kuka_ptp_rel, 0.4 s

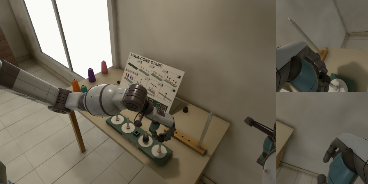R joints 88 68 -79 90 66 -49 28, 776 -497 242, -1 -1 -100, 100 0 -1, 20, tips 24 30 133, 25 87 135, 9 54 93. L joints 49 11 -54 108 16 -83 29, 601 -162 144, 2 0 -100, -85 52 -1, 21, tips 22 -37 153, 34 -78 155, 9 -78 154. Torso joints 520. Base. Camera 204 -492 789, 49 62 -61, 79 -61 1

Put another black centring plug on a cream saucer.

R: GRIP(20.7)
L: PTP_REL {A1 -1.59, A2 0.34, A3 -0.79, A4 -1.71, A5 -1.62, A6 3.13, A7 -0.14}
L: GRIP(5.9)
